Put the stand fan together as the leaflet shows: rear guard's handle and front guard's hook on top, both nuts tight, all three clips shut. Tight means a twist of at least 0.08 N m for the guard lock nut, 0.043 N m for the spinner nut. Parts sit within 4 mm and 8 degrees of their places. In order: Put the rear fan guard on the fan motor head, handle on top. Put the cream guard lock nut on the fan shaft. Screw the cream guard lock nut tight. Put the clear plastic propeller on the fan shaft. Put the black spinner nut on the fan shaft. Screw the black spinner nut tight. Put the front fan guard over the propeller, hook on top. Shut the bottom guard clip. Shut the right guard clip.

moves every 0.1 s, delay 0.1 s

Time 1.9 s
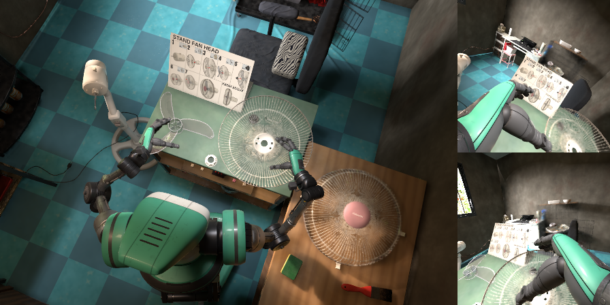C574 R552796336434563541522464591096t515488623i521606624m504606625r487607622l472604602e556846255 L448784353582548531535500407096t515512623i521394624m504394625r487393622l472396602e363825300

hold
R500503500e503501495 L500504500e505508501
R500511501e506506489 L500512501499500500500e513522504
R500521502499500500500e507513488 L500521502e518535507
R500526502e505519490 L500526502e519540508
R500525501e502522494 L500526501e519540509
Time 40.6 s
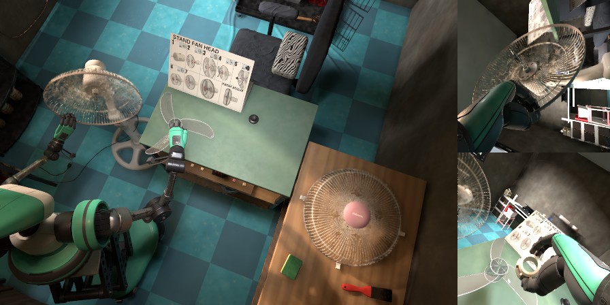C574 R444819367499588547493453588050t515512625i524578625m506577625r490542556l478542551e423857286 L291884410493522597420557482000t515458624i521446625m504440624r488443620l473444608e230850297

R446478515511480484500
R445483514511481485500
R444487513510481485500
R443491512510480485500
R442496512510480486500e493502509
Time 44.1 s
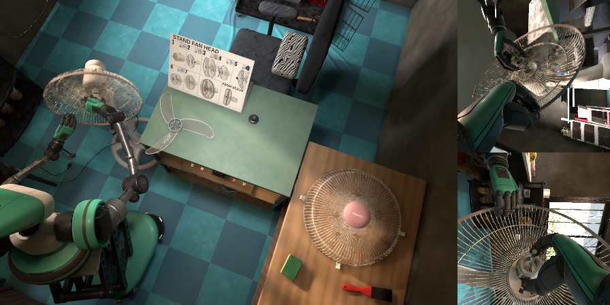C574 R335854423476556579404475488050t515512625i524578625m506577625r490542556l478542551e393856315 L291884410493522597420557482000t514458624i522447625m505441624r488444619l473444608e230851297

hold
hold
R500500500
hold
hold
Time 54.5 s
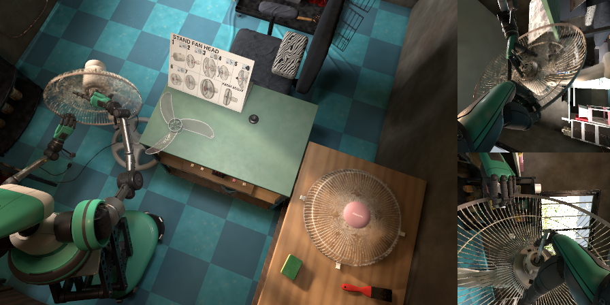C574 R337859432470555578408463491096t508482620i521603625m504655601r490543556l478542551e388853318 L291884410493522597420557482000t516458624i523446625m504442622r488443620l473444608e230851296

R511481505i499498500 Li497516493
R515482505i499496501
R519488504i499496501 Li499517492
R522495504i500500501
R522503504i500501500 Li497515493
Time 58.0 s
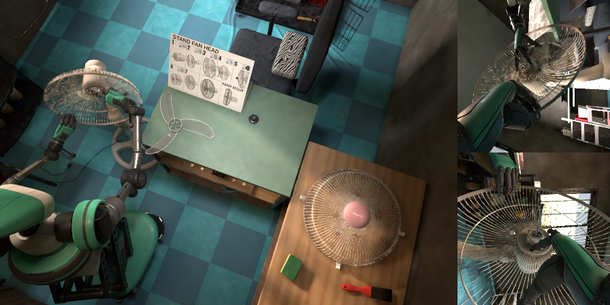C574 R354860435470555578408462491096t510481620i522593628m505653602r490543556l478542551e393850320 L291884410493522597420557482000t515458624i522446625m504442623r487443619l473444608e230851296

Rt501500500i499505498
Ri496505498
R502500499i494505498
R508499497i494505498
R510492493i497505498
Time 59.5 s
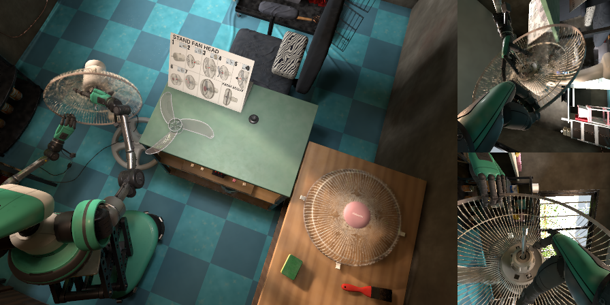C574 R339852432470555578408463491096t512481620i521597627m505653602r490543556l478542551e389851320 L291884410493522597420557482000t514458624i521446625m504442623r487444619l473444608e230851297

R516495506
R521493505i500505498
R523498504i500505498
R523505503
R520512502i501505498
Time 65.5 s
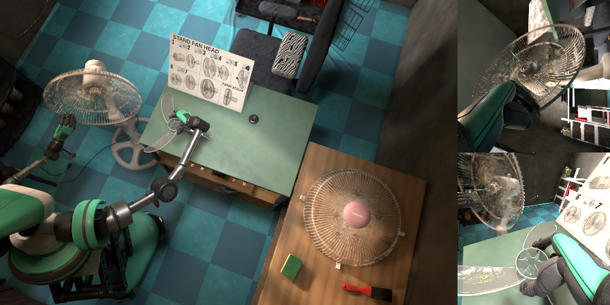C574 R438861390453587482462499593072t515507624i523598627m506589625r490540566l479539560e434830305 L291884410493522597420557482000t515458624i521446625m504442623r488444619l473444608e230850297

Rt502534494i499488502m500482497l501500497
Rt502535493i499488501m499481497r500500497l501501497
Rt502536493r500500497l501501497
Rr500500497
Rr500500497l500500498
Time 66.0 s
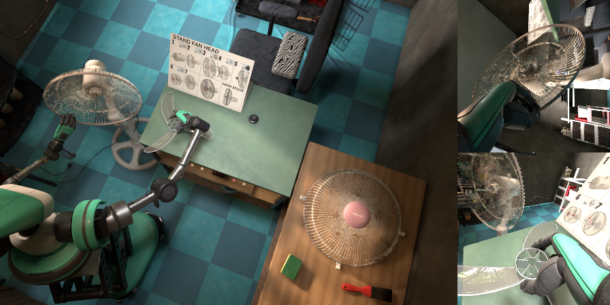C574 R438861390453586482462499593067t515508625i523595627m506587625r490540561l479540555e434830304 L291884410493522597420557482000t515458624i521446625m504442623r488444619l473444608e230850297

hold
Rt503536493r500501497l500500498
hold
R500496499
R500485499r499501499l500501499
R497473497501499500500
R490465493505498499500
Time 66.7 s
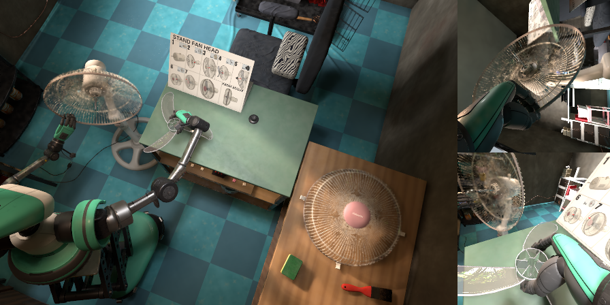C574 R438859390453586481462500593067t515508625i523594628m506586625r490541557l479540552e434830305 L291884410493522597420557482000t515458624i521446625m504442623r488444619l473444608e230850296

R480462487509497499500m500483498r500501499l500501500
R470460482514496499500
R462460479517494498500 Lm500502500r500500501
R458462479519493498500
R455465481520493498500
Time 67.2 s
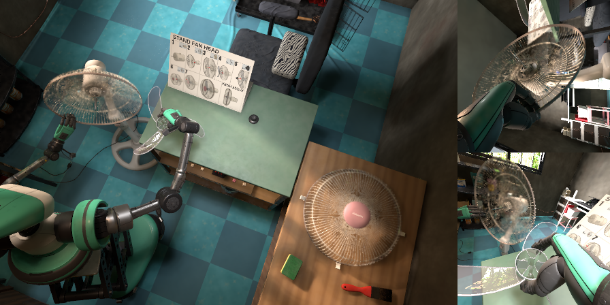C574 R426840384457590495456483588067t515508625i523594628m506586625r490542556l478542551e439833292 L291884410493522597420557482000t515458624i521446625m504442623r488444620l473444608e230850297

R453470483521493499500
R450475486522492499500
R447481489524492498500e486525492
R445488492525492498500
R444496495525491498500
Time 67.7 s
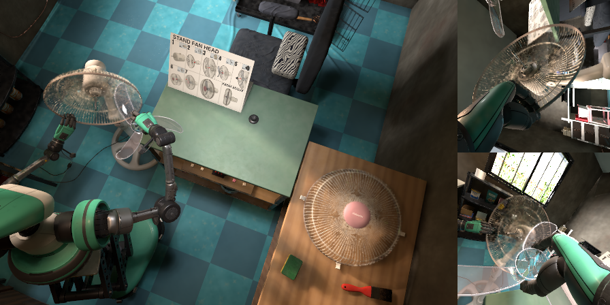C574 R400826378460588526443454568067t515508625i523594628m506586625r490542556l478542551e435845284 L291884410493522597420557482000t515458624i521446625m504442623r488444620l473444608e230851297

R444505500524491498500
R446513504524492498500
R448519507523493498500t501536493i500491501m500484497
R451524510522493498500
R453529512521493498500
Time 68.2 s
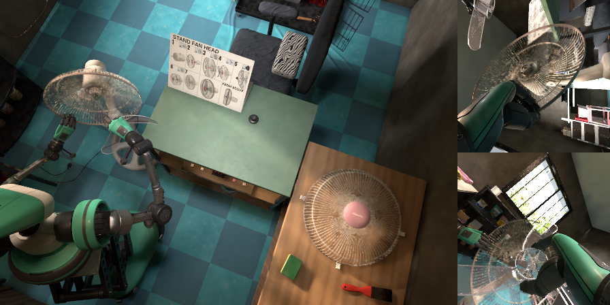C574 R370829379457571555432434533067t516508625i523594628m506586625r490542556l478542551e422860282 L291884410493522597420557482000t515458624i521446625m504442623r488444620l473444608e230851296

R456533514519494498500
R459535516518495498500
R462536517517495498500
R470531519513496499500
R482519520
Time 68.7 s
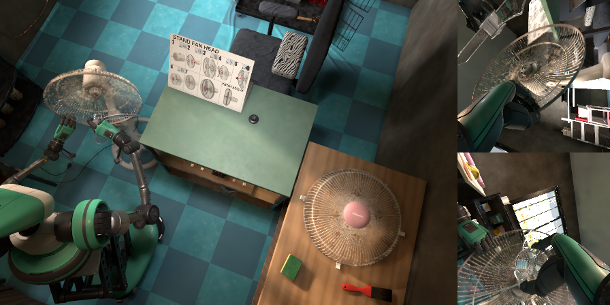C574 R347846387452551571428431500067t515508625i523594628m506586625r490542556l478542551e405870281 L291884410493522597420557482000t515458624i521446625m504442623r488444620l473444608e230851296

R492508517502499499500
hold
hold
hold
hold
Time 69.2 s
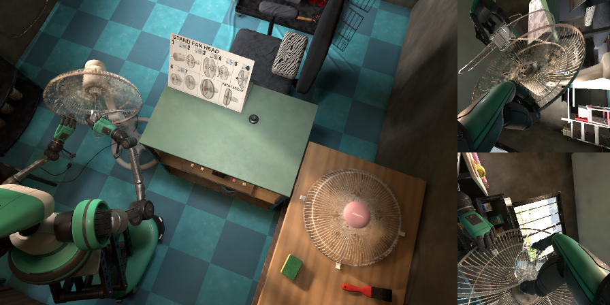C574 R341851394450547573427432494067t515508625i523594628m506586625r490542556l478542551e399870286 L291884410493522597420557482000t515458624i521446625m504442623r488444620l473444608e230851296

hold
R501500500
hold
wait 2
R498499504502498501500
R496499508503497501500
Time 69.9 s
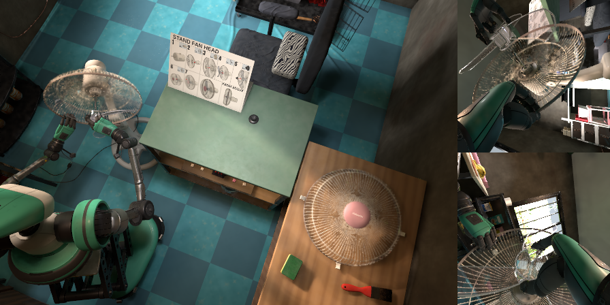C574 R342851394451547573427432495067t515508625i523594628m506586625r490542556l478542551e399870286 L291884410493522597420557482000t515458624i521446625m504442623r488444620l473444608e230851296

R497499509503497501500 Lr500501500
R498500507
R499500505
R499500504
R499499504
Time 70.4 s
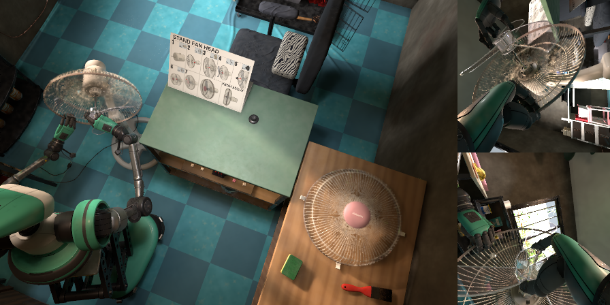C574 R340851398447544573429431489067t515508625i523594628m506586625r490542556l478542551e397870290 L291884410493522597420557482000t515458624i521446625m504442623r488444620l473444608e230851297

R499499504
R500500503i500492501
R500500504500501500500
hold
hold
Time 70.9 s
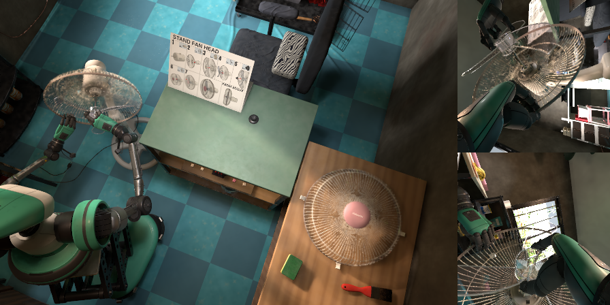C574 R340851399447544573429431489067t516507625i524594628m507586625r490542556l478542551e396869291 L291884410493522597420557482000t515458624i521446625m504442623r488444620l473444608e230851297

hold
R500501500
R500501497
R500501496t500538493i499493501
hold
R499499500
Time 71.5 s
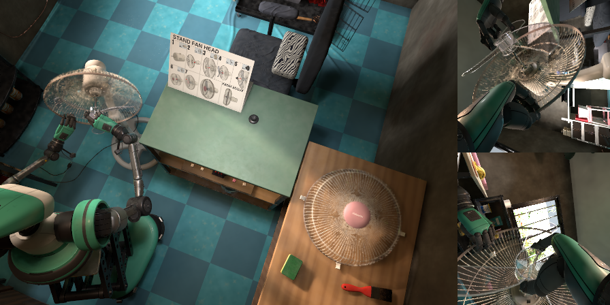C574 R340852398447544573428431490067t515508625i524594628m506586625r490542556l478542551e396870290 L291884410493522597420557482000t515458624i520446625m504442623r488444620l473444608e230851296

R499500502
R499500501
R499500500
R500501500
R501500501
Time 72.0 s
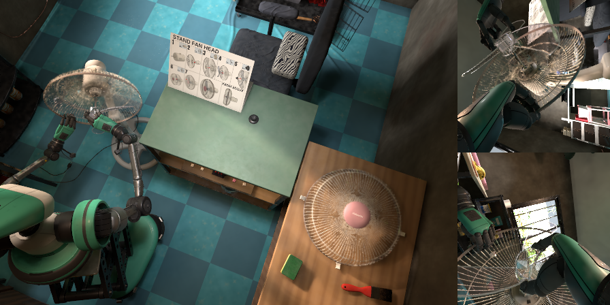C574 R340852399447544573428431490067t515508625i523594628m506586625r490542556l478542551e396870290 L291884410493522597420557482000t515458624i520446625m504442623r488444620l473444608e230851297

R502499501
R502497501
R500497501
R499497500
R498498500
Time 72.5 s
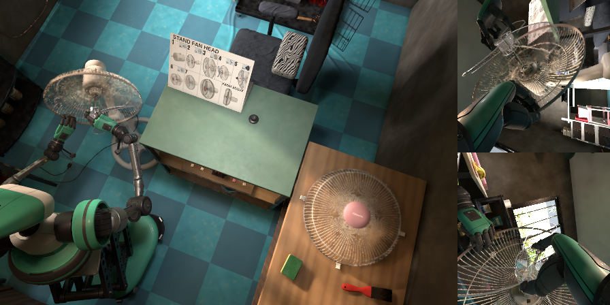C574 R340852399447544573428431490067t515508625i523593628m507586625r490542556l478542551e396870290 L291884410493522597420557482000t515458624i520446625m504442623r488444620l473444608e230851297

R497500500
R498501500
R500502500
R501500500
R501499501
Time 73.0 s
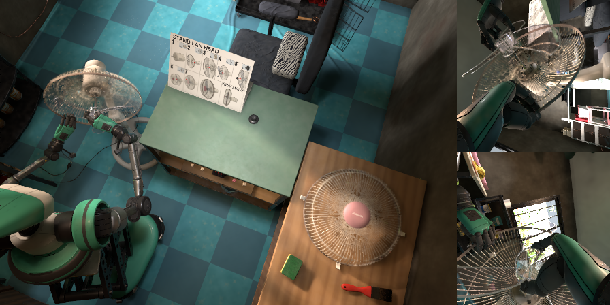C574 R339852399447544573428431490067t514508625i523594628m506586625r490542556l478542551e396870290 L291884410493522597420557482000t515458624i520446625m504442623r488444620l473444608e230851297

R500499502
R500499503
hold
hold
Rt503537493
hold
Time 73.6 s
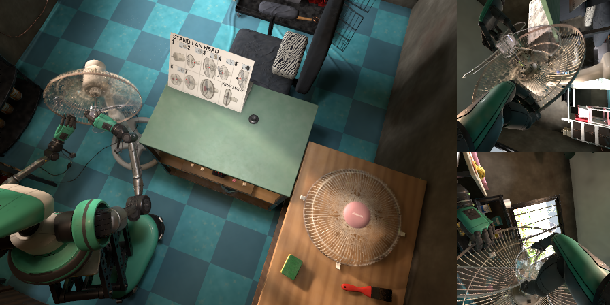C574 R339852400447544573428431490067t514508625i523594628m507586625r490542556l478542551e396870291 L291884410493522597420557482000t515458624i520446625m504442623r488444620l473444608e230851297

R500499500
R499500506
R498501512
R497501517
R497502519
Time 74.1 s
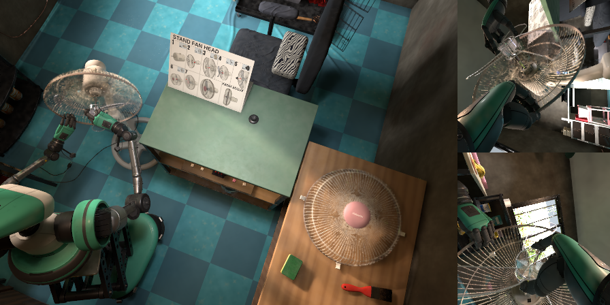C574 R339853403447544573429431490067t515508625i523594628m506586625r490542556l478542551e395869294 L291884410493522597420557482000t515458624i520446625m504442623r488444620l473444608e230851297

R497502520
R497502519
R497501515
R498501511
R499501509
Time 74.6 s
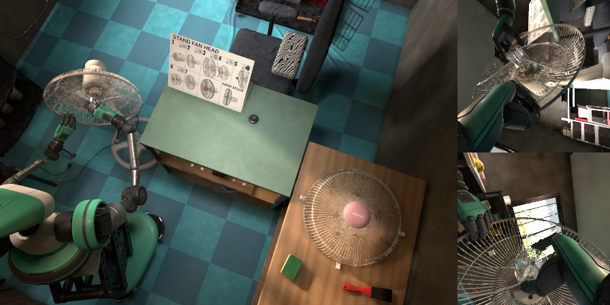C574 R337854413447544573429431490067t515508625i523594628m506586625r490542556l478542551e391865302 L291884410493522597420557482000t515458624i520446625m504442623r488444620l473444608e230851296

R499501508
R499500505
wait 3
Rt501519498i500497500m500491499
Rt500499500i500501500m500499500
Rm500501500
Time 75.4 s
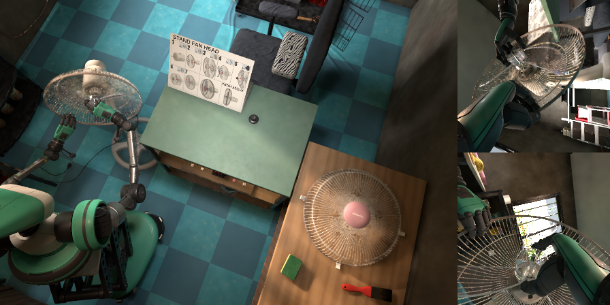C574 R337854416447543573429431489068t515508625i524595628m507587625r490542556l478542551e390864305 L291884410493522597420557482000t515458624i520446625m504442623r488444620l473444608e230851297

Rt500499500i500501500m500502500
Rt500499500i500501500m500502500
Rt500498500m500502500
Rt500497500m500503501 Lt506471486
Rm499503501
Rm499504501
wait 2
Ri499499500m500504500
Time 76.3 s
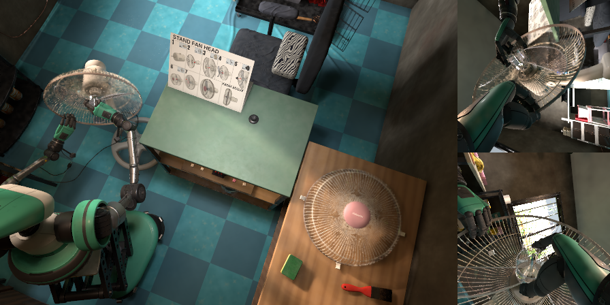C574 R337854416447543573428431489075t515503625i524597627m507590625r490542556l478542551e390864305 L291884410493522597420557482000t515459624i520446625m504442623r488444620l473444608e230851297

R499500500500501496500
R498499500502502489500
R499498500504502483500
R498497499505503481500m499502501
R498497499505503481500
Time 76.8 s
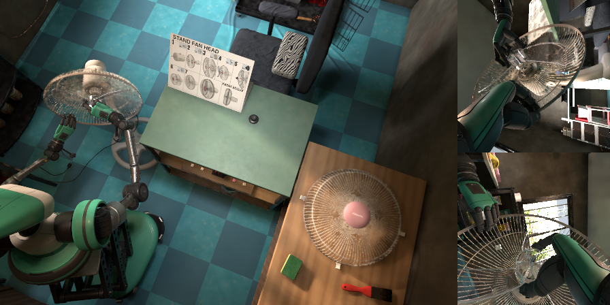C574 R337854415457549576417445488076t515503625i523594628m507593625r490542556l478542551e393863306 L291884410493522597420557482000t515459624i520446625m504442623r488444620l473444608e230851297

R498497499504503482500i500502500
R499497495503502486500t501501500i500510497r500498510l501497508
R501497488502501492500t501508501i500505499m500495500r500498508l501498507
R503497478t501518500i500498501m500490499r500500503l500499503
R505494466t501521499i500492502m500489499r500500497l501500498
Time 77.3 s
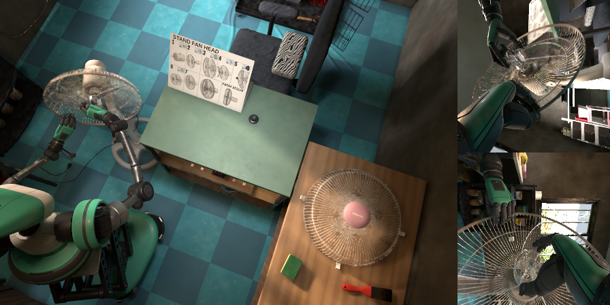C574 R337853412471552580406467488075t515505625i523600626m506591626r490540564l479539558e399861306 L291884410493522597420557482000t515459624i520446625m504442623r488444620l473444608e230851297

R513493462497501500500t501515499i500495501m500495499r500500497l501501498
R528494468492503500500t500485499i500497498m500507500r500499503l500499502
R542496478485504501500t499479500i500500498m500510501r500500505l500499503
R554497486480506502500
R560497490478508502500m500503500r500500502l500500501
